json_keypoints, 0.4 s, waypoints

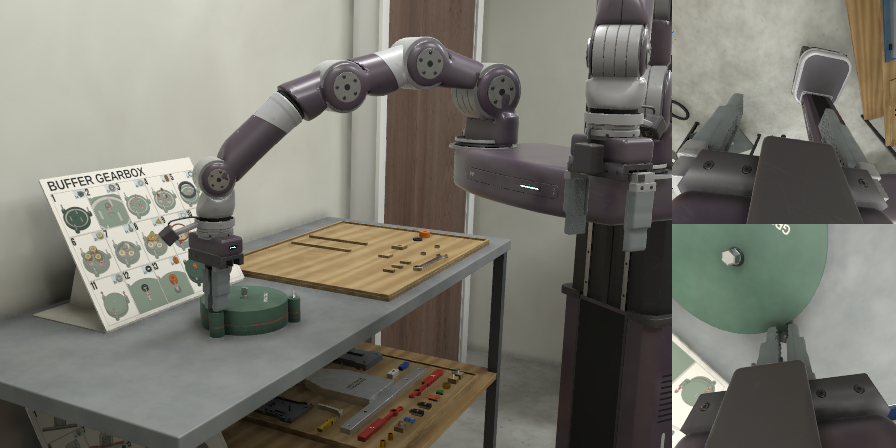R 593 -217 63, 0 0 -100, -37 93 0, 12. L 248 341 274, 0 0 -100, 0 -100 0, 94. Base. Camera 973 1089 483, -41 -89 -20, -91 42 1
{"right": {"points": [593.6, -216.6, 182.5, 599.0, -231.9, 62.5, 587.2, -202.1, 62.5]}, "left": {"points": [247.7, 340.9, 393.8, 247.6, 283.9, 273.8, 247.6, 397.9, 273.8]}, "base": [0.0, 0.0, 0.000]}

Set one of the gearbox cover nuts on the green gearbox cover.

{"right": {"points": [593.2, -217.1, 181.0, 600.6, -239.8, 61.1, 586.5, -195.0, 60.9]}, "left": {"points": [248.2, 340.6, 393.7, 248.2, 283.7, 273.7, 248.2, 397.7, 273.7]}, "base": [-0.4, -0.3, 0.000]}
